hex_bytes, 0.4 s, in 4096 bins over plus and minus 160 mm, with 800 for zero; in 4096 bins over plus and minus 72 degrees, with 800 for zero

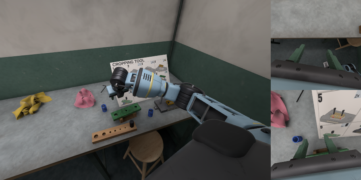R -113 436 474, -20 90 39, 88 -1 47, 50. L -469 400 43, -5 89 46, 99 0 10, 68. Base. Head -32 39. Camera 546, 0 63 78, 100 0 0

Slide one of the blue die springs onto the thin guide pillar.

8D83FB9648687F87318AD800800800800800800620800800800800800
